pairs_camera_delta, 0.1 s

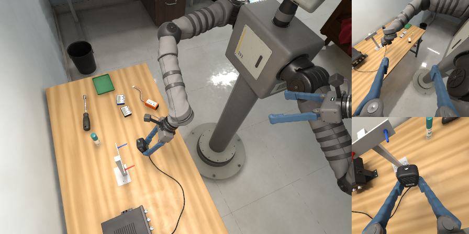R -126 134 931, -59 60 54, -17 -74 65, 41. L 342 -34 691, -67 -3 74, 61 -59 53, 124. Camera 986, 6 -52 -85

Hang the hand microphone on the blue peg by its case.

R: position x=-15 y=-2 z=-3 rotation rx=+3.8 ry=-11.6 rz=-0.9 grip=-10 | L: position x=+0 y=+0 z=+0
